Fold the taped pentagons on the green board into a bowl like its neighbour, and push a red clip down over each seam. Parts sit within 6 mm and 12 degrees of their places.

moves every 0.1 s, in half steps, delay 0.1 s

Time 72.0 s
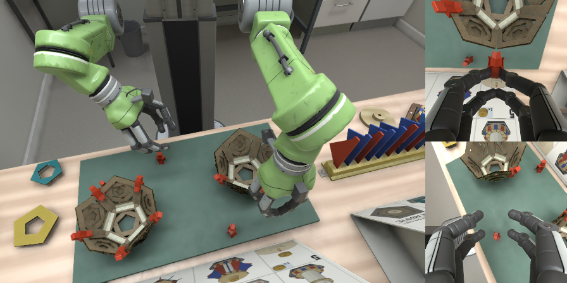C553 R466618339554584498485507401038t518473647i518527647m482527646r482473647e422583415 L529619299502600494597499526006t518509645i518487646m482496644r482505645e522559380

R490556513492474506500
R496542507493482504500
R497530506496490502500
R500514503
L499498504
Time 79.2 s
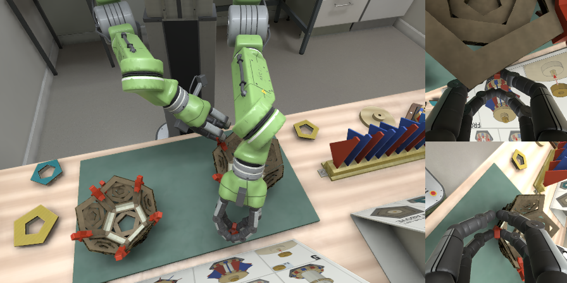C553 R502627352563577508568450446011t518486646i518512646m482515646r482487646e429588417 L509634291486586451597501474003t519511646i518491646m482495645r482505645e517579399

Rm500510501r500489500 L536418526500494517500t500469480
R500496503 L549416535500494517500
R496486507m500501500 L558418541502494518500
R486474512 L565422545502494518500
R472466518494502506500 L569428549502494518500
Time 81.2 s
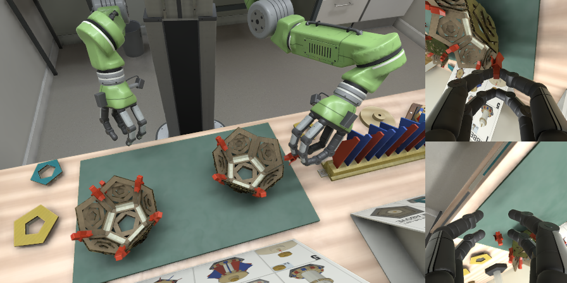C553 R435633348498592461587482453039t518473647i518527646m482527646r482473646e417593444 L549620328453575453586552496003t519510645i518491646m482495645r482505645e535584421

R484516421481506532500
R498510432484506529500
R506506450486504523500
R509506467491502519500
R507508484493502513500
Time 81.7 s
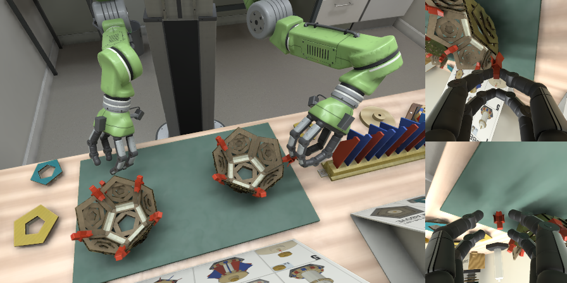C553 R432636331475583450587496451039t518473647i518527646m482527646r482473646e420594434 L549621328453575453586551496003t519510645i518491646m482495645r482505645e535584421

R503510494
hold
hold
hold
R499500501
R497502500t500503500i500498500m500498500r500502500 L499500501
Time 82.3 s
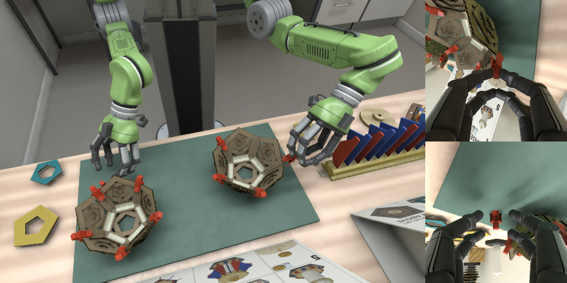C553 R432638329470580448587500450039t518473647i518527646m482527646r482473646e421594432 L549620328453575453586551496003t519510645i518491646m482495645r482505645e535584421

R491508489499500501500t500506500i500495500m500495500r500505500 L498502496504504504500
R484514479 L498506493507508507500
R484520476t500506500i500495500m500495500r500505500 L497508494
R487522482t500506500i500495500m500495500r500505500 L493510499
R493516490t500506500m500495500r500505500 L489512503501500499500
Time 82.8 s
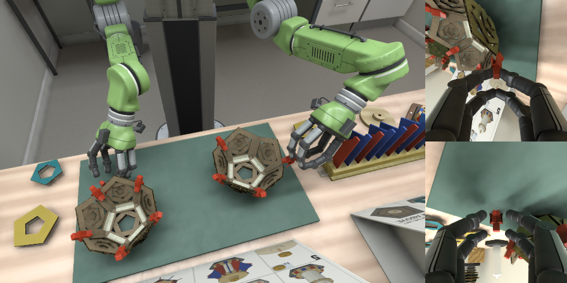C553 R430641325470580448587500450028t518479647i518523646m482522646r482477646e422594430 L549622327449574457584554495003t519510645i518491646m482495645r482505645e537583418

R496508499t500506500i500496500m500495500r500505500 L485514505
Rt500506500i500495500m500495500r500505500 L485514505
Rt500506500m500495500r500505500 L487514505499500499500
Rt500506500i500495500m500495500r500505500 L490510502
Rt500506500i500495500m500495500r500505500 L494506500
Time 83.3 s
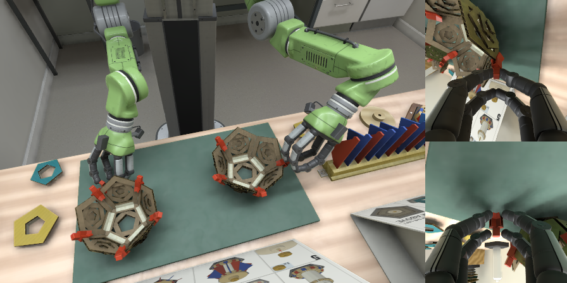C553 R429643324470580448587500450012t518489647i518516646m482515646r482485646e422594429 L546626327450575457584554495003t519510645i518491646m482495645r482505645e535584419

Rt500505500i500495500m500495500r500505500
Ri500495500m500500499r500499500
Ri500495500m500500499r500499499
Ri500495500
Ri500495500 L497498503
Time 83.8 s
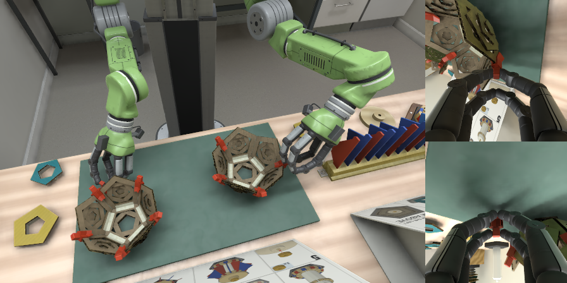C553 R429643324470580448587500450000t518495647i518509647m482513646r482486647e422594429 L545627327450575457584553495003t519510645i518491646m482495645r482505645e535585419

Rt500505497i500495497m500495498r500506498
R499496504t500507497i500493496m500493497r500508497 Lt500478488i500533479m500530480r500470480
R503486511t500505498i500496498m500495499r500506499 Lt500493497i500511496m500510496r500490496
R507476515501496501500i500496498m500496499 Lt500501500i500499500m500499500r500501500
R509472517506488506500 Lt500501500i500499500
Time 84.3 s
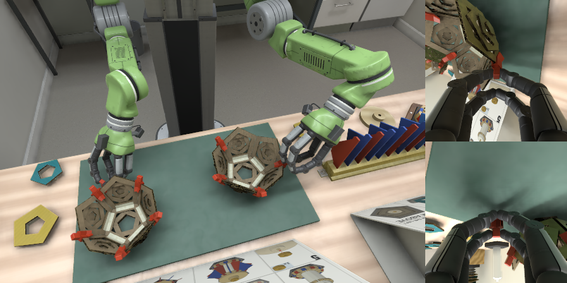C553 R430642324470580448587500450000t518496646i518508646m482513646r482487646e422594430 L545627327450575457584553495004t519510646i518491646m482495645r482505645e535585419

R509474517512480511500i500495498 Lt500501499i500499499m500499499r500501499
R516472515516474512500t500503498i500496498r500504498 Lt500502499i500499499m500499499r500501499
R523468516517472514500 L500496500t500506500i500493500m500492500r500508500
R529466516519470515500 L507486501t500514501i500486500m500485501r500515501
R530466515519468515500 L514472500t500514501i500486500m500483501r500517501
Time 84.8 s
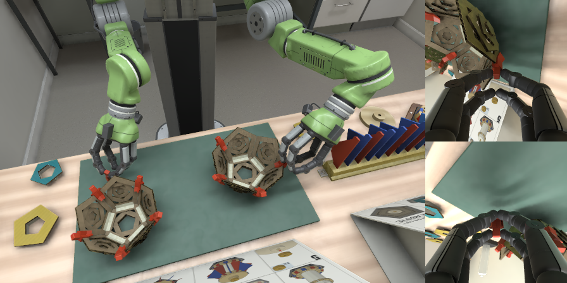C553 R434635328472582451594512467000t518496646i518509646m482513646r482487646e422593430 L545627327450575457584553495012t519514645i518487646m482491645r482509645e535585419

R533468515519468512500 L523456497500496494500t500508501m500487501r500513501
R536468515519468512500 L528442491501492490500
R537468513519466512500t500502499 L532428484500490486500
R539468515519466512500 L536416476498488484500
R540470513517466511500 L539412476500486483500
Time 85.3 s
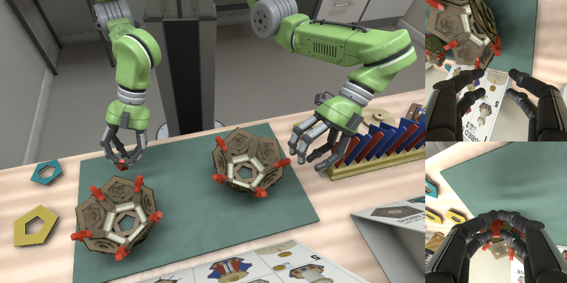C553 R443627332475587457596527499000t518496646i518509646m482513646r482487646e425591426 L552615325457578455588548499038t519527647i518473646m482474646r482526646e537581416

R541470512517466511500 L542412485500484483500
R541472512517466511500 L542422502500486483500
R543472513516466509500 L540436519498486484500
R543472513516466509500 L535454533498488484500
R543472513516466509500 L528468540498488487500
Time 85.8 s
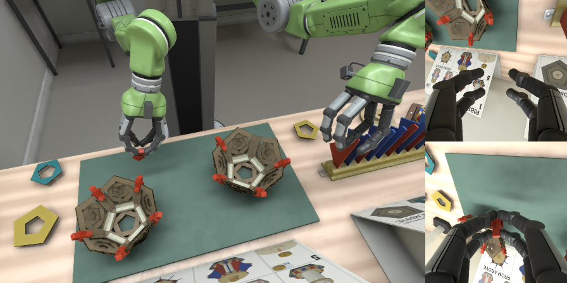C553 R456619335479591464587535536000t518496646i518509646m482513646r482487646e431587420 L565594323476583449593534511038t519527647i518473646m482474646r482526646e540575414

R544474512516464509500 L518482536500492489500
R546476510516464507500 L508492524500494492500
R546478510516464507500 L502498513
R546478510516464507500
R547480511514464505500
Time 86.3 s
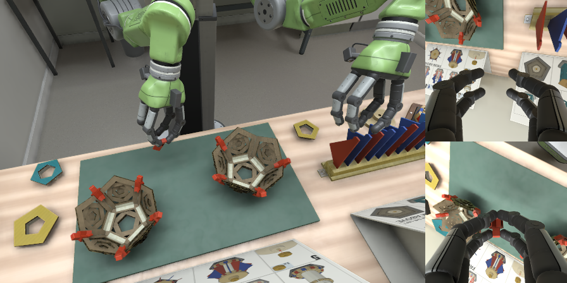C553 R467613338482593470570534563000t518496646i518509646m482513646r482487646e436583415 L569590330485584447595527517038t519527647i518473646m482474646r482526646e538576417

R548480513514464505500
R547482514514464505500
R546482513514464505500
R546486513513462504500
R547488511513462504500i500497499
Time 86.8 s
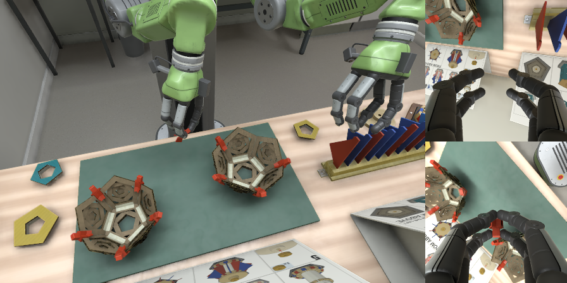C553 R481609341485596477540527588000t518496646i518509646m482513646r482487646e444577410 L569591330485584448595527517038t519527647i518473646m482474646r482526646e538576417

R548488513511462503500
R548488513511462503500
R547492514513462501500e525472488 Le501502499
R547494514513464501500
R547494514511464500500
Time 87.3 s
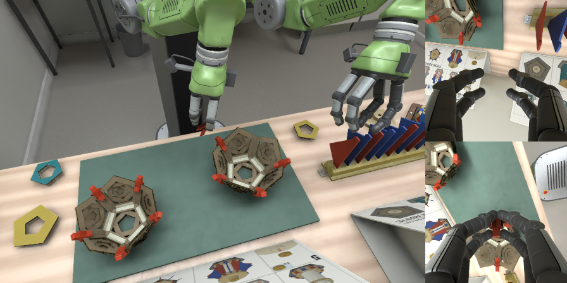C553 R494606344489598484507517598000t518496646i518509646m482513646r482487646e451570407 L569591330485584448595527517038t519527647i518473646m482474646r482526646e538576417

R546498516511462500500
R546500516511460500500
R546502516510462498500
R546504516510462498500
R543506516510462498500
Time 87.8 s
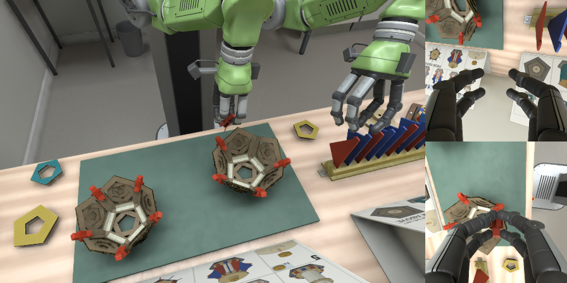C553 R507607348493599491473507596000t518496646i518509646m482513646r482487646e458567404 L569591330485584448595527517038t519527647i518473646m482474646r482526646e538576417

R541510517508462497500
R539512517508462497500
R539514517508462497500
R537516516510462495500
R534520516508462494500
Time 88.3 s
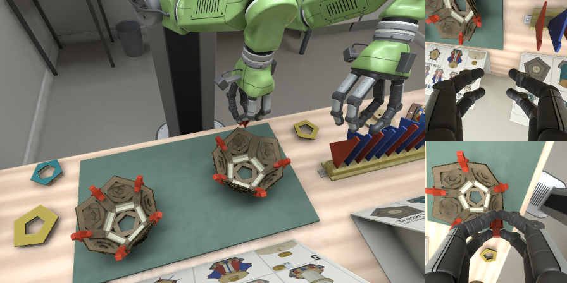C553 R517610352496600497445500583000t518496646i518509646m482513646r482487646e462566402 L569591330485584448595527517038t519527647i518473646m482474646r482526646e538576417

R530520515508462494500
R526522513507462493500
R524524512507462493500
R519526509507462493500
R514524505506464494500
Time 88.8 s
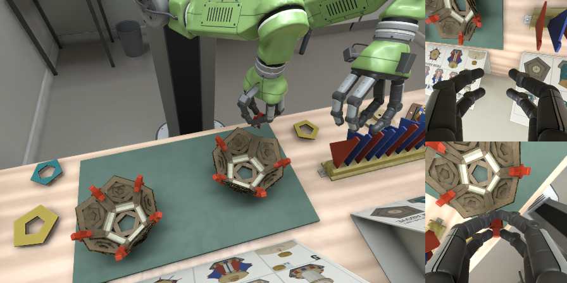C553 R526616355500600504420498559000t518496646i518509646m482513646r482487646e466565401 L569591330485584448595527517038t519527647i518473646m482474646r482526646e538576417

R507522501504470493500
R503518497503476494500e501506493
R498516496503484497500e500506492
R496512496503492497500
R497504497500496497500
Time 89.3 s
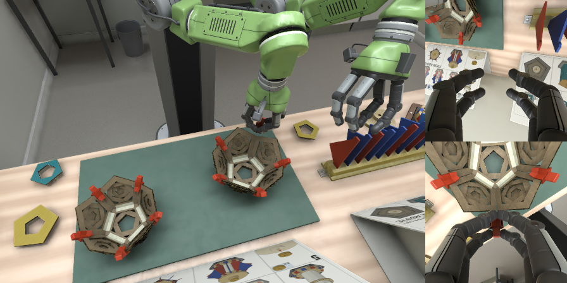C553 R528622355503600509407499537000t518496646i518509646m482513646r482487646e467566399 L569591330485584448595527517038t519527647i518473646m482474646r482526646e538577417

R496502502
R497498503
hold
hold
hold
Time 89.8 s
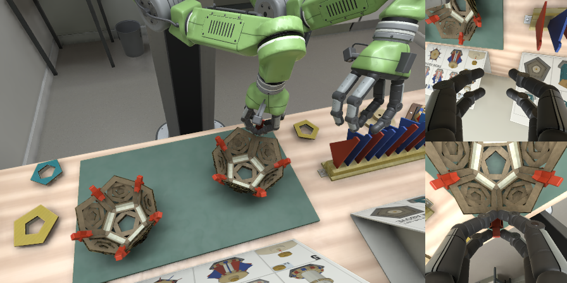C553 R528623354504600509407500536000t518496646i518509646m482513646r482487646e467567399 L569591330485584448595527517038t519527647i518473646m482474646r482526646e538577417

R496498502
L496498502
hold
hold
R496500502e501484499 Le499490501
R494502500497500503500e501484501
